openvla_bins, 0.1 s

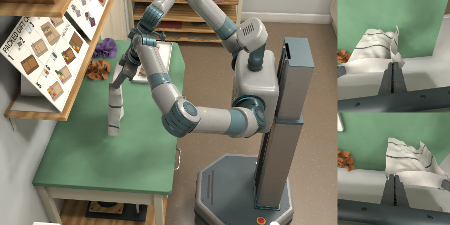R -198 -224 1777, -52 65 55, -7 61 -79, 2. L -216 -115 1661, -50 51 70, -13 75 -65, 3. Base. Camera 2195, -2 -73 -69

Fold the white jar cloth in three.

124 131 126 128 128 128 6 124 131 126 128 128 128 7 128 128 128
